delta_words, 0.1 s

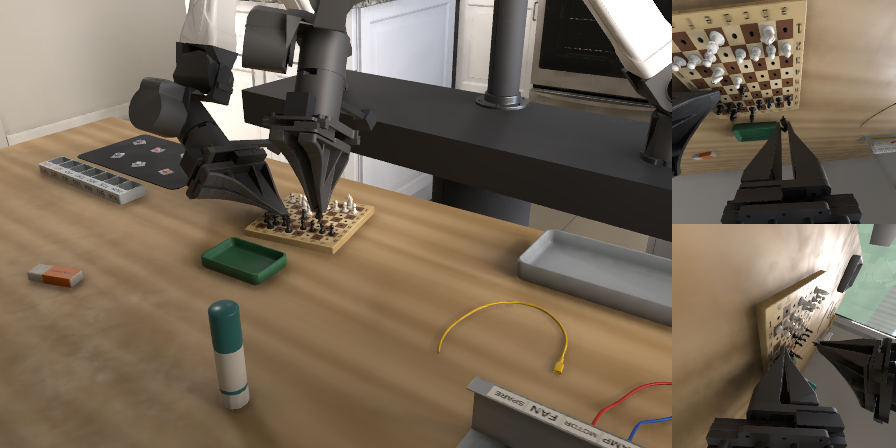R -86 361 784, 55 51 -66, 48 -84 -25, 0. L -30 324 716, -16 86 -48, 91 -6 -42, 10. Camera 1159, -1 44 90, 100 3 0

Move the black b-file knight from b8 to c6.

R right 0 L left 1 up 2 away 3 tipaway 0 close 10
